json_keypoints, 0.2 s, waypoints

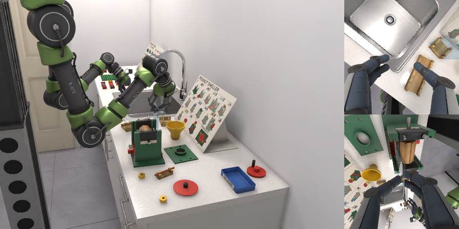R 459 -55 235, -16 41 -90, -98 1 18, 0, tips 0 -7 144, 12 7 146, -12 7 146. L 434 379 151, 38 17 -91, 55 -83 7, 52, tips 0 35 145, 12 -34 147, -12 -34 147. Base. Camera 124 -1182 709, 31 86 -39, 94 -33 3
{"right": {"points": [478.4, -104.5, 342.9, 469.2, -55.5, 233.2, 449.5, -55.3, 236.8], "thumb": [0.0, -7.2, 144.0], "index": [11.5, 6.9, 146.5], "middle": [-11.5, 7.0, 146.1]}, "left": {"points": [387.7, 358.1, 259.5, 453.4, 349.1, 153.3, 413.9, 408.8, 148.1], "thumb": [0.0, 34.8, 145.0], "index": [11.5, -34.1, 146.5], "middle": [-11.5, -33.9, 146.7]}, "base": [0.0, 0.0, 0.000]}

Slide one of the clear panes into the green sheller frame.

{"right": {"points": [477.7, -103.9, 327.3, 468.4, -54.9, 217.6, 448.8, -54.7, 221.2], "thumb": [0.0, 21.9, 125.0], "index": [11.5, -21.0, 129.5], "middle": [-11.5, -19.9, 129.2]}, "left": {"points": [387.6, 358.0, 259.6, 453.2, 349.1, 153.3, 413.8, 408.6, 148.1], "thumb": [0.0, 34.3, 145.0], "index": [11.5, -34.9, 146.6], "middle": [-11.5, -34.8, 146.7]}, "base": [0.1, 0.0, 0.000]}
